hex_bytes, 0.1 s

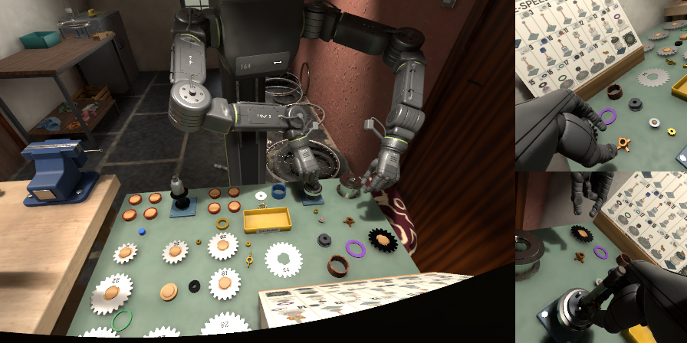R 165 520 545, 12 99 4, 36 0 -93, 1, tips 13 30 104, 13 50 105, 6 37 53, -9 35 48, -18 35 43. L 303 475 473, -34 94 5, 13 0 99, 11, tips 12 -22 105, 12 -56 106, 6 -36 63, -8 -34 55, -18 -33 50. Base. Camera 1404, 0 66 75, 100 0 0

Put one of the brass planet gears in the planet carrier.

802803824800800800FF5800800800800800800800800800800800800800800800800800800800800800DB8800800800800800800800800800800800800800800800800800800
